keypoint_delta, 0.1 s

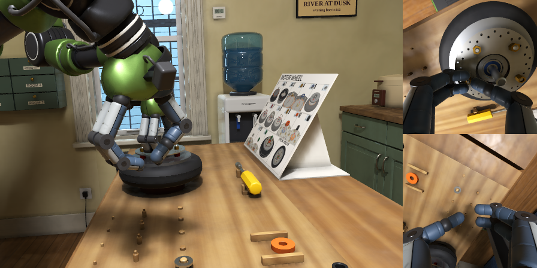R -76 116 413, 0 100 0, -81 0 -59, 16, tips 0 -17 130, 12 16 131, -12 16 131. L -101 177 744, 0 100 0, 37 0 93, 1, tips 0 10 130, 12 -9 131, -12 -8 131. Base. Camera 284, -1 18 98, 100 4 0

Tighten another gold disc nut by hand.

R500500500503500503496500498t500501500i500500500m500500500 L500501500499501495502501503t500497500i500501500m500503500 B500500500
